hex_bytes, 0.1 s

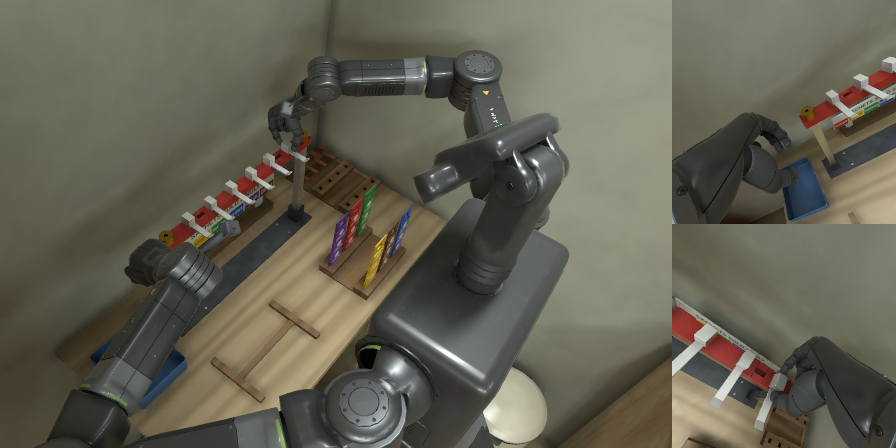R -25 810 963, 12 99 -6, -80 13 58, 17, tips 15 25 124, 15 68 125, 7 45 64, -10 42 57, -22 42 52. L -216 804 560, -1 98 22, 80 14 -58, 31, tips 15 -23 125, 24 -70 125, 6 -70 125, -10 -40 66, -22 -39 59. Base. Camera 1127, 8 74 66, 99 -11 0

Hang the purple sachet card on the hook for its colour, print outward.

8007F57D6800800800CFF8008008008008008008008048108017F28217FF7FA811800800800800800800AD2800800800800800800800800800800800800800800800800800800
